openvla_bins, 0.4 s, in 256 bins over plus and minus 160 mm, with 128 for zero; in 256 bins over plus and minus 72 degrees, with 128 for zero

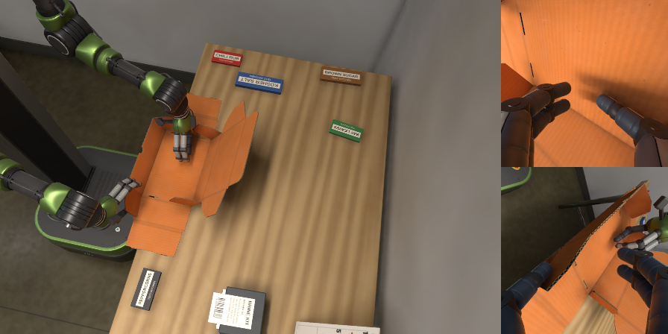R -356 88 1189, 37 -32 87, 35 -82 -45, 78, tips 0 -48 145, 12 47 147, -12 47 147. L -210 -42 1306, 2 88 48, 18 -47 86, 30, tips 0 23 144, 12 -24 147, -12 -24 147. Base. Camera 1200, 2 -42 -91

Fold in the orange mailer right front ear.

165 104 127 137 126 114 158 128 128 128 128 128 128 128 128 128 128 128 128 128 128 128 133 128 128 128 128 128 128 128 128 128 128 128 128
